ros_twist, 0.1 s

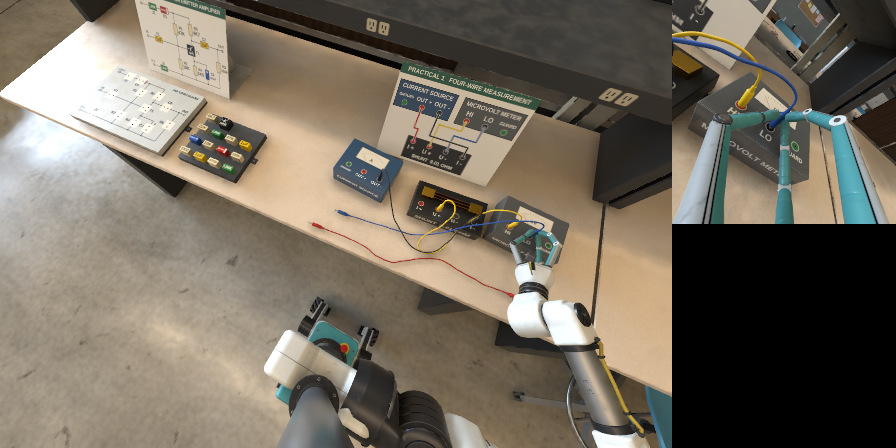R 665 -381 105, 95 -4 -30, 2 -98 19, 7, tips 0 -14 199, 6 5 197, -6 5 198. Base. Camera 156 19 849, 32 18 -93, 48 -88 0

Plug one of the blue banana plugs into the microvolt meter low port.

twist: {linear: {x: 0.001, y: -0.006, z: 0.001}, angular: {x: 0.00, y: 0.18, z: 0.05}}
gripper: {position: 0.009}
thumb: {thumb_x: 0.000, thumb_y: -0.018, thumb_z: 0.001}
index: {index_x: 0.011, index_y: 0.002, index_z: 0.002}
middle: {middle_x: -0.020, middle_y: 0.015, middle_z: -0.001}
cmd_vel: {linear: {x: 0.000, y: 0.000}, angular: {z: 0.00}}
